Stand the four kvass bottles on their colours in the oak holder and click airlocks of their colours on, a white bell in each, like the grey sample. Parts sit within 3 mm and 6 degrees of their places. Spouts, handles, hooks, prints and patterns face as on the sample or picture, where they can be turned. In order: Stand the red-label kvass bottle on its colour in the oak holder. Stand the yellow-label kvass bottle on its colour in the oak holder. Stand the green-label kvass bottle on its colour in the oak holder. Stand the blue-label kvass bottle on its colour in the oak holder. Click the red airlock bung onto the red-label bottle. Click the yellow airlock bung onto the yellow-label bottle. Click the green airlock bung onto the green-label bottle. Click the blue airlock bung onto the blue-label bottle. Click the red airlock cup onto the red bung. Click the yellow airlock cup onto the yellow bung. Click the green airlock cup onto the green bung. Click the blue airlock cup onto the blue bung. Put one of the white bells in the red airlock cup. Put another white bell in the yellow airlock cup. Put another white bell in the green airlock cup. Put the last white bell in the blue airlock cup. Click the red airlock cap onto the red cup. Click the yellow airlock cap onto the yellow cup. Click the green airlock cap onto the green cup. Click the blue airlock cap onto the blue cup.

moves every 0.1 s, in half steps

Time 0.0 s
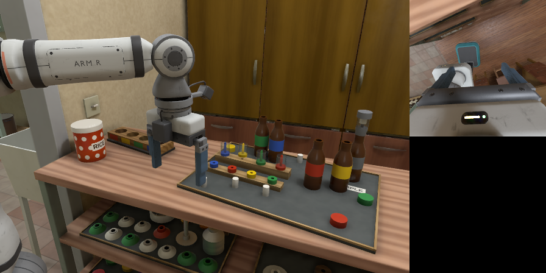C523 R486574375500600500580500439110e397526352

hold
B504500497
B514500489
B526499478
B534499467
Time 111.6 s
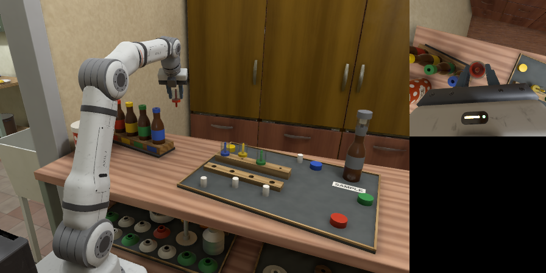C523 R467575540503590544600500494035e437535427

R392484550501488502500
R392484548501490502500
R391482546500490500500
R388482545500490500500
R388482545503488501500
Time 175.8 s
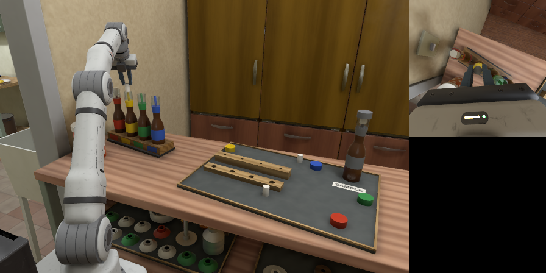C523 R416564556498592539600500506020e422545447

R500512500
R500512500
R500510500
R500510500
R500512500
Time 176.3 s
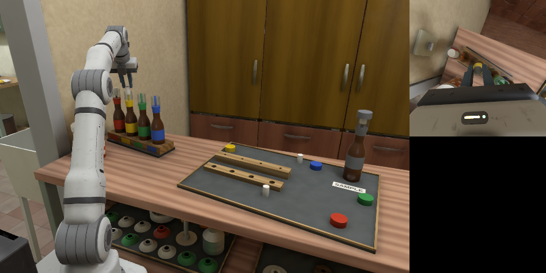C523 R416567556498592539600500506020e422544446

R500512500
R499510498
R501510497
R500506500
R500504500
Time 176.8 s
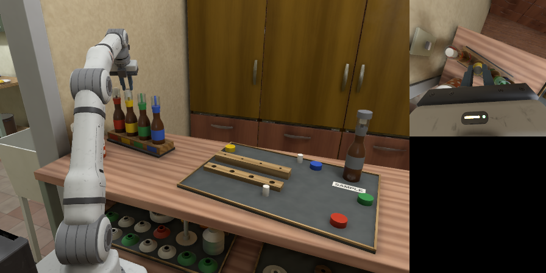C523 R416570556498592539600500506020e422543444

hold
hold
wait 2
R500500500500500500528
hold
hold
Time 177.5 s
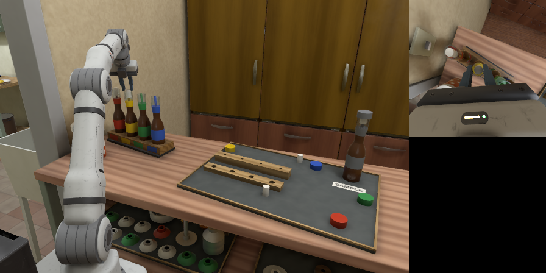C523 R416570556498592539600500506029e422543444

hold
hold
hold
hold
hold
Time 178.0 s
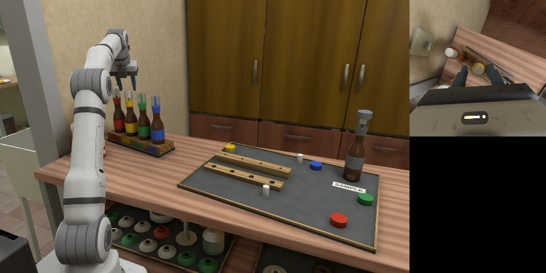C523 R416570556498592539600500506048e422543444

hold
hold
hold
hold
hold
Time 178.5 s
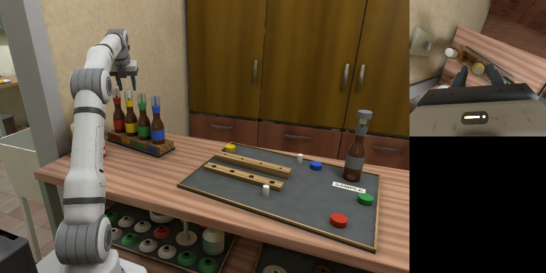C523 R416570556498592539600500506048e422543444

R503480495
R506462485
R516462459
R527478428
R536496404500506500500
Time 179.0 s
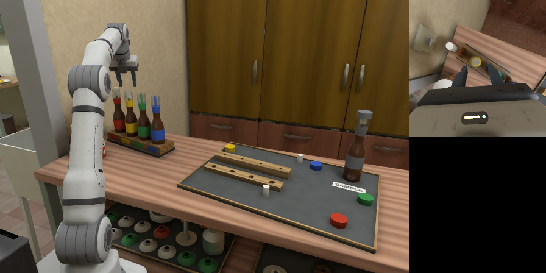C523 R419564548498592539600500506048e423538437

R542510391498510501500
R547522394496512499500
R555526398496512499500
R563528402496512499500
R570530404496510499500
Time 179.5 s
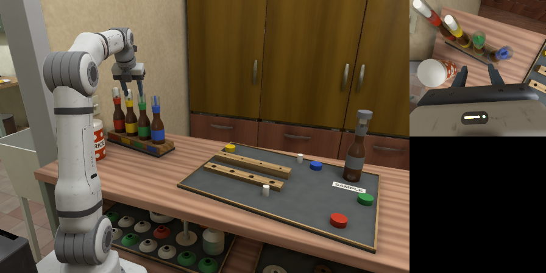C523 R430569524501592538600500497048e426528408

R576532410496510499500
R580532417496512499500
R584530422496512499500
R589530425496512499500
R592532428496512499500
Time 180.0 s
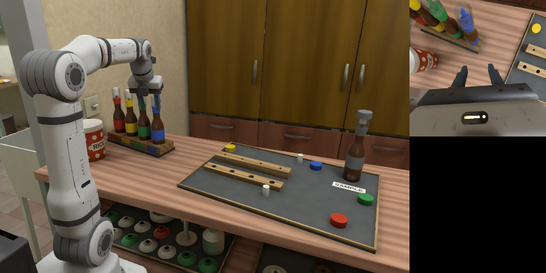C523 R453578500505594535599500486048e425526391

R595532431496512499500
R597532437496512499500
R600530438496512499500
R601532442496512501500
R604530445496512501500
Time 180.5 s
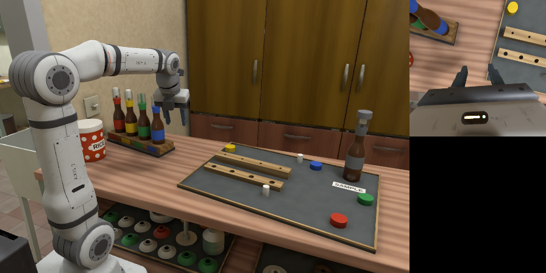C523 R477586483507595531597500476048e424526387

R607532446496512499500
R607532448496512499500
R605530449496512499500
R605530449496512499500
R607530448496512499500
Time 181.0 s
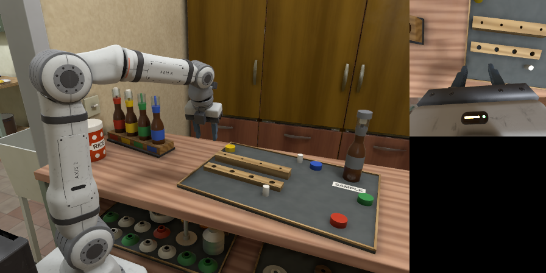C523 R504594469510596527594500466048e430526393

R607532448496512499500
R607532448496512499500
R605532449496512501500
R604534445496512501500
R600536444496512499500
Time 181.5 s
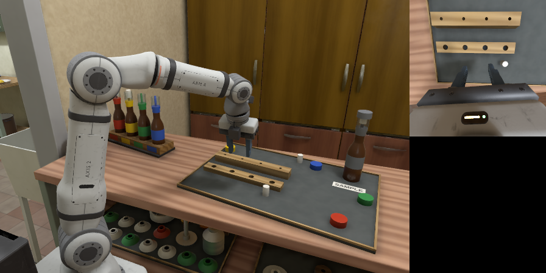C523 R530602456511597523590501457048e444529399

R590540447496512499500
R579546453496512499500
R560552464
R538550475
R517540488
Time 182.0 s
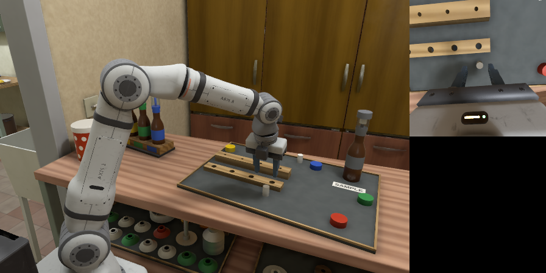C523 R548614445512597520587500450048e458533401

R505528496
R502514499
R500504500
hold
hold
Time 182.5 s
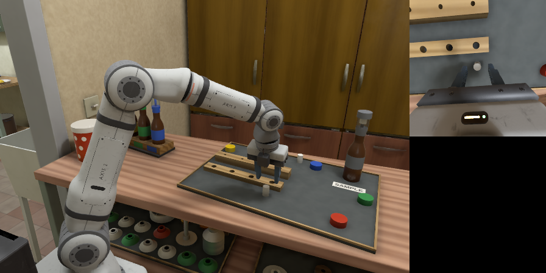C523 R549618444512597520587499450048e459533402

R499518503
R499536504
R499538503
R500526500
R497514499
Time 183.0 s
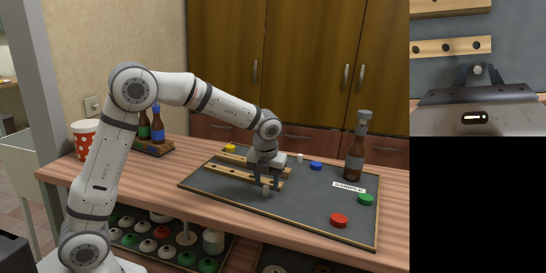C523 R549625445512597520587499450048e461534403

R500504500
hold
hold
R500500500500500500467
hold
hold
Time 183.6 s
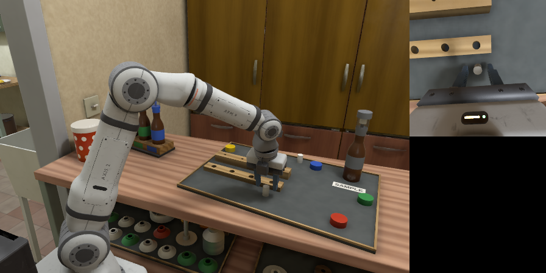C523 R549625445512597520587499450040e462534403

hold
hold
hold
hold
hold
R498478501
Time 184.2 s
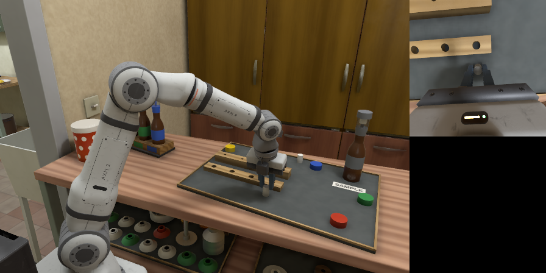C523 R549625445512597520587499450020e462534403

R493456504
R480436515
R463428527501500502500
R442426542501496502500
R426434551500494500500
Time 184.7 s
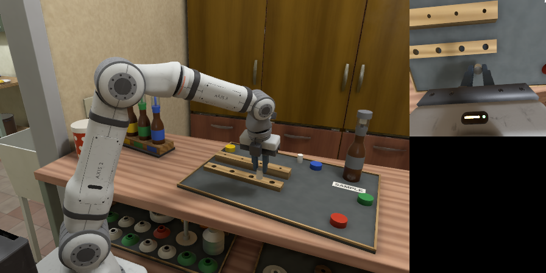C523 R542610450512597520587500451020e453531401

R414444560500492500500
R411450563501492502500
R409454563501490502500
R409456561501490502500
R406456560501492502500
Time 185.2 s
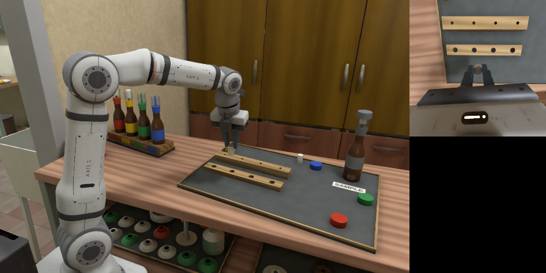C523 R519597466511597521591499458020e439528399

R406456560501492502500
R409456561500492500500
R409456561500490500500
R409454561501490502500
R408456560501492502500
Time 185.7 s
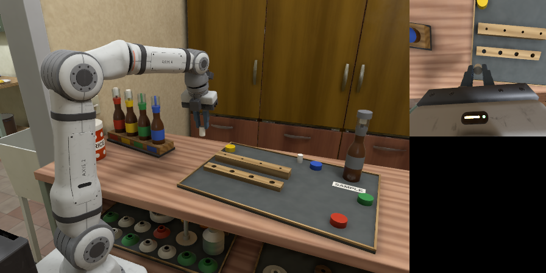C523 R495586481509597521594499465020e432527397

R409456561501492502500
R410456565501492502500
R412456567501490502500
R413456568500490500500
R415456570502492499500
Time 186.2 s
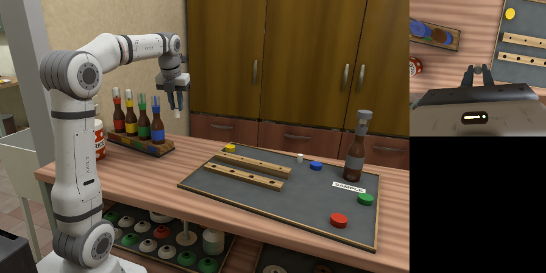C523 R473574498507597522596499472020e431527401

R416456572503492501500
R419456575501490502500
R422456578501490502500
R424458582501492502500
R426458583501492502500
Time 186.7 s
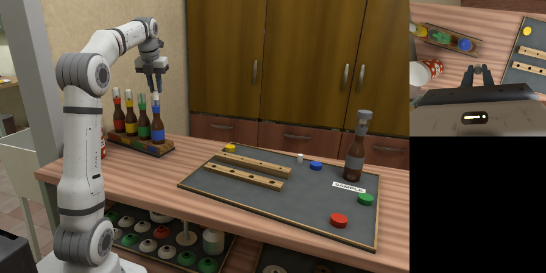C523 R452562517505597523598500479020e431530417

R432458588500492500500
R437464590500490500500
R441480591500490500500
R449498582503492501500
R463522560
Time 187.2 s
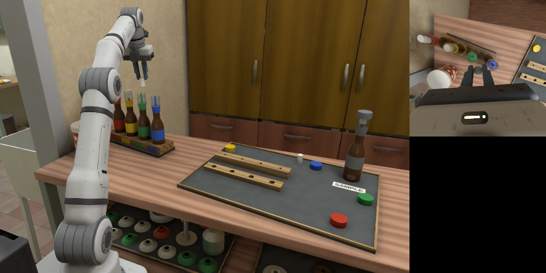C523 R436555539503597523599500486020e428543445

R478538537
R490536516500500500500
R497526505
R501514502
R502506499
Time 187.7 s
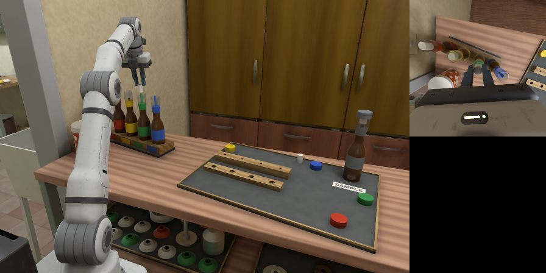C523 R433563545503597523599500487020e427545447

hold
hold
hold
R501502497
R501506496
R501508497
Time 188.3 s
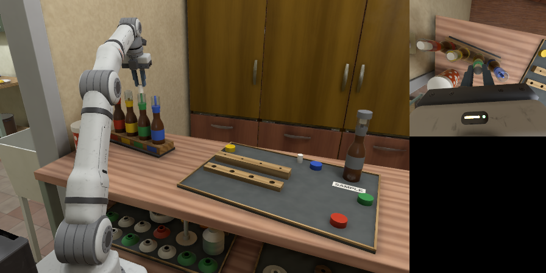C523 R433564544503597523599500487020e427544446

R500510500
R500512500
R499512498
R501510497
R500510500
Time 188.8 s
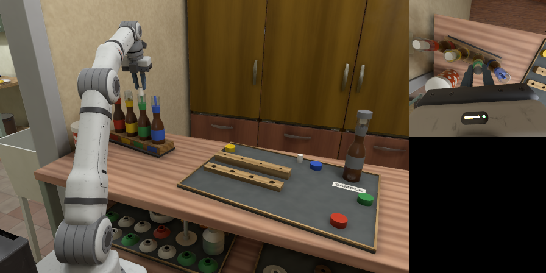C523 R433567544503597523599500487020e427543444

R500512500
R500512500
R499510498
R499510498
R500510500
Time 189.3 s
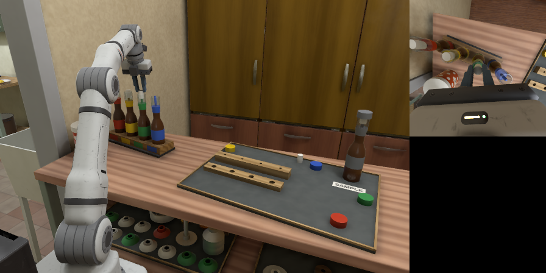C523 R433570544503597523599500487020e427542443

hold
R500502500
hold
hold
R500500500500500500528
hold
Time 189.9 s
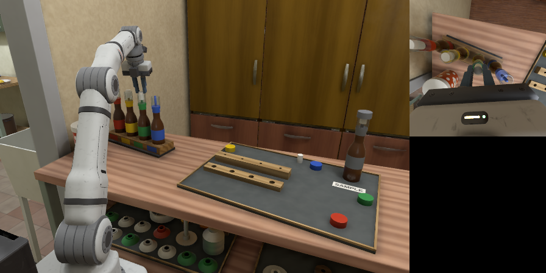C523 R433571544503597523599500487026e427542442

hold
hold
hold
hold
hold
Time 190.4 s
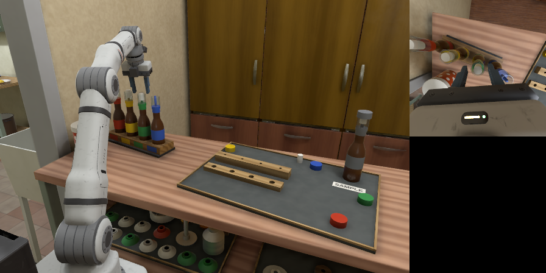C523 R433571544503597523599500487048e427542442

hold
hold
hold
hold
hold
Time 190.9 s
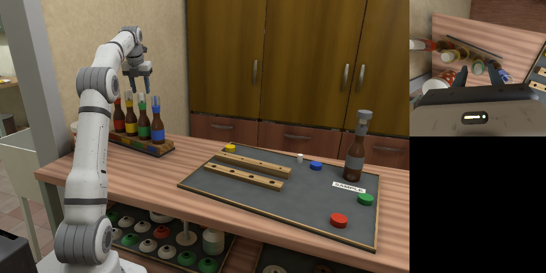C523 R433571544503597523599500487048e427542442

hold
hold
hold
R504480499
R512462498
R541464497
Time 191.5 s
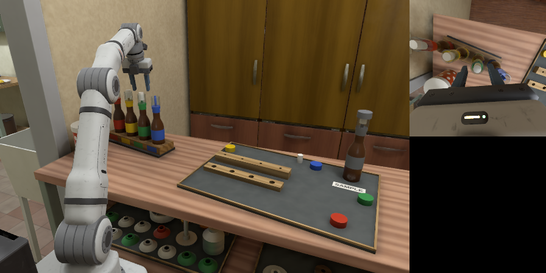C523 R434567544503597523599500487048e428543444

R572482495
R597502494502502499500
R606516491504506499500
R608524488506508498500
R609526487506508498500
